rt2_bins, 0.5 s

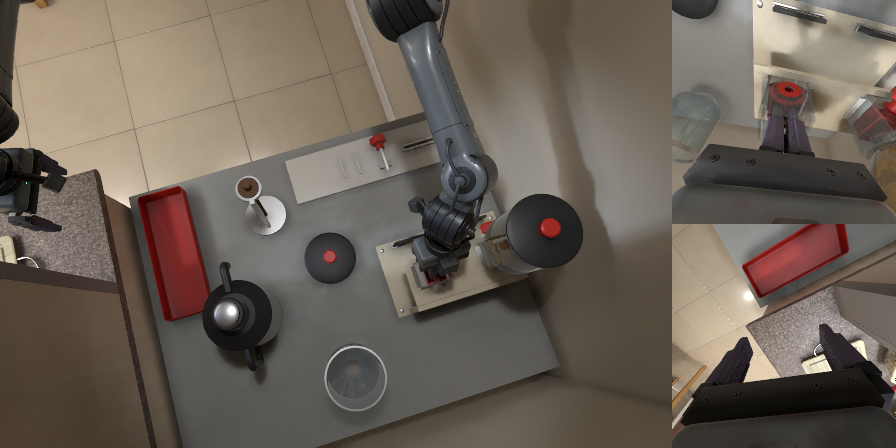R 462 -28 329, 1 1 -100, 93 36 1, 94. L 334 675 178, 25 18 -95, -59 80 0, 9. Base. Camera 502 518 1111, -20 -7 -98, -33 95 0

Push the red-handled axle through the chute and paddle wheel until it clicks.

0 128 128 128 128 128 128 0 128 128 145 128 128 128 215 128 128 128
